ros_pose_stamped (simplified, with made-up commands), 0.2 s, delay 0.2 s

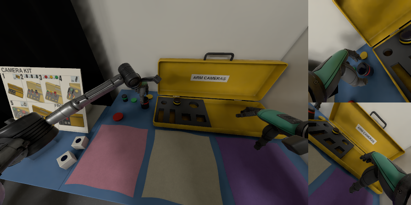R 438 -287 868, 21 5 -98, 96 15 21, 96, tips 15 -12 123, 21 106 124, 4 106 125, -13 107 122, -28 104 102. L 615 139 836, 0 0 -100, -100 0 0, 68, tips 15 -5 124, 23 -88 126, 6 -88 125, -10 -40 66, -22 -39 59. Base. Head 8 30. Camera 191 13 1207, 72 12 -69, 14 -99 -3
right_pose: {position: {x: 0.4380, y: -0.2871, z: 0.8682}, orientation: {x: 0.644, y: 0.757, z: 0.088, w: 0.062}}
right_gripper: {position: 0.0960}
right_thumb: {thumb_x: 0.0150, thumb_y: -0.0121, thumb_z: 0.1230}
right_index: {index_x: 0.0211, index_y: 0.1057, index_z: 0.1242}
right_middle: {middle_x: 0.0040, middle_y: 0.1064, middle_z: 0.1253}
right_ring: {ring_x: -0.0125, ring_y: 0.1067, ring_z: 0.1216}
right_little: {little_x: -0.0281, little_y: 0.1044, little_z: 0.1022}
left_pose: {position: {x: 0.6146, y: 0.1394, z: 0.8359}, orientation: {x: 0.708, y: -0.706, z: 0.001, w: 0.000}}
left_gripper: {position: 0.0676}
left_thumb: {thumb_x: 0.0147, thumb_y: -0.0055, thumb_z: 0.1241}
left_index: {index_x: 0.0235, index_y: -0.0878, index_z: 0.1255}
left_middle: {middle_x: 0.0064, middle_y: -0.0883, middle_z: 0.1248}
left_ring: {ring_x: -0.0098, ring_y: -0.0399, ring_z: 0.0660}
left_little: {little_x: -0.0216, little_y: -0.0387, little_z: 0.0594}
base: {forward: 0.0000, left: 0.0000, turn_left: 0.000}
head: {pan: 0.141, tilt: 0.524}

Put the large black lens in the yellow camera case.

right_thumb: {thumb_x: 0.0149, thumb_y: -0.0120, thumb_z: 0.1231}
right_index: {index_x: 0.0211, index_y: 0.1056, index_z: 0.1242}
right_ring: {ring_x: -0.0126, ring_y: 0.1067, ring_z: 0.1216}
left_pose: {position: {x: 0.6162, y: 0.1396, z: 0.8158}, orientation: {x: 0.708, y: -0.706, z: 0.000, w: 0.000}}
left_gripper: {position: 0.0680}
left_thumb: {thumb_x: 0.0148, thumb_y: -0.0052, thumb_z: 0.1241}
left_index: {index_x: 0.0232, index_y: -0.0882, index_z: 0.1255}
left_middle: {middle_x: 0.0064, middle_y: -0.0885, middle_z: 0.1248}
left_ring: {ring_x: -0.0099, ring_y: -0.0401, ring_z: 0.0654}
left_little: {little_x: -0.0215, little_y: -0.0392, little_z: 0.0591}
base: {forward: 0.0000, left: -0.0003, turn_left: 0.000}
head: {pan: 0.140, tilt: 0.525}
